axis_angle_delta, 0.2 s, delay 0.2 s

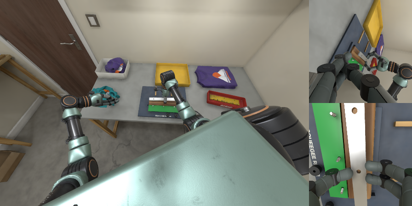R 501 -295 880, 0 -1 -100, 90 -44 1, 18, tips 0 -20 130, 12 15 131, -12 15 131. L 573 36 1008, 18 -85 -50, 10 -49 87, 0, tips 0 -26 139, 12 -24 156, -12 -20 154. Base. Camera 117 -29 1554, 48 -23 -85, -42 -91 0

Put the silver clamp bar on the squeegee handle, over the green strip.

right position: 0.0 0.4 0.1; rotation: 0.21 0.00 -0.98 2.4; gripper: 0.3; thumb: 0.0 0.8 -0.4; index: 0.0 -0.6 -0.3; middle: 0.0 -0.6 -0.3
left position: 0.0 0.0 0.0; thumb: 0.0 -0.8 -0.7; index: 0.0 0.6 0.0; middle: 0.0 0.5 0.0
base: 0.0 0.0 0.0
